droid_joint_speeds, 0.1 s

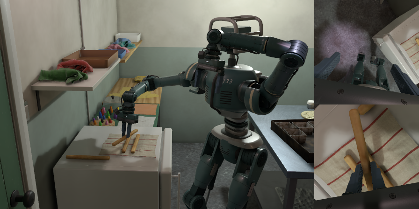R joints 60 63 -65 104 74 -78 13, 479 -312 87, 20 9 -98, 42 -91 0, 18. L joints 154 38 -111 109 -46 92 -116, 344 142 432, 17 0 -99, 0 -100 0, 110. Torso joints 436. Base. Camera 1245 1020 773, -56 -76 -32, -81 59 0

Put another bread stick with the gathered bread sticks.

[-0.15, 0.29, 0.00, 0.15, 0.21, 0.16, -0.72, 0.84, 0.00, 0.00, 0.00, 0.00, 0.00, 0.00, 0.00, 0.00, 0.000, 0.000, 0.000, 0.00]
